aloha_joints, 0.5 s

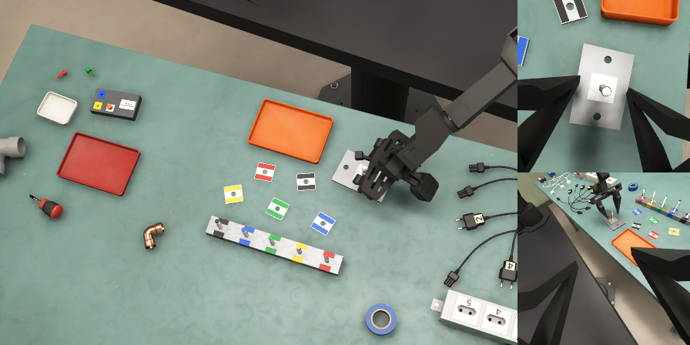R joints 59 -36 137 8 26 168, 220 -182 261, 36 72 -59, 90 -44 2, 66. L joints 35 31 90 29 49 100, 433 118 44, -3 -43 -90, -99 12 -2, 58. Camera 955 300 1540, -27 -25 -93, -41 90 -12
[0.610, 0.549, 1.571, 0.512, 0.855, 1.747, 0.88, 1.024, -0.632, 2.387, 0.145, 0.456, 2.935, 1.00]

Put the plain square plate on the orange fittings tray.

[0.604, 0.591, 1.588, 0.553, 0.818, 1.707, 0.88, 1.024, -0.632, 2.387, 0.145, 0.456, 2.935, 1.00]
